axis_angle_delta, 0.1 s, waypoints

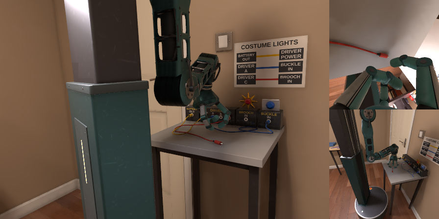R 293 78 49, -2 -42 -91, -3 -91 42, 35, tips 0 29 106, 21 12 136, -21 12 136. Base. Camera -265 -487 273, 52 84 -18, 84 -54 -5

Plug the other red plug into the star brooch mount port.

position: 0.0 -0.1 -4.7; rotation: -0.06 -0.19 0.98 2.5; gripper: 3.4; thumb: 0.0 0.0 0.1; index: 0.0 0.0 0.0; middle: 0.0 0.0 0.0
